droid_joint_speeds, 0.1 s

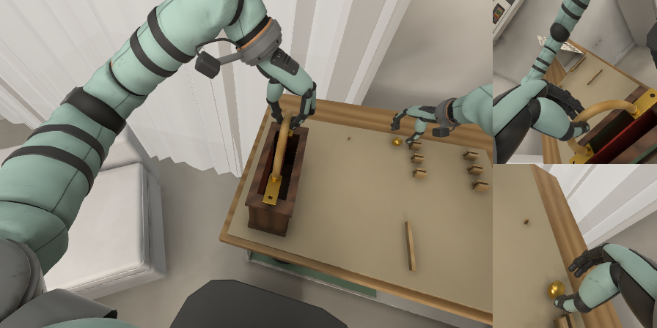R joints 67 46 -50 53 101 -59 -7, 681 -266 53, 0 0 -100, 83 56 0, 40, tips 13 13 105, 20 65 105, 5 66 105. L joints 73 42 -31 109 129 -107 20, 428 44 271, 0 0 -100, 0 100 0, 10, tips 12 -28 105, 20 -50 105, 5 -50 105. Torso joints 227. Base. Head 16 47. Camera 145 22 539, 54 19 -82, 28 -96 -4

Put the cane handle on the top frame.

[0.00, 0.00, 0.00, 0.00, 0.00, 0.00, 0.00, 0.50, 0.000, 0.000, 0.000, 0.000, 0.000, 0.000, 0.000, 0.000, 0.000, -0.07, -0.01, -0.01, 0.02, -0.07, 0.03, -0.04, 1.00, 0.000, 0.000, 0.000, 0.000, 0.000, 0.000, 0.000, 0.000, 0.000, 0.000, 0.000, 0.000, 0.00, 0.00, 0.00]
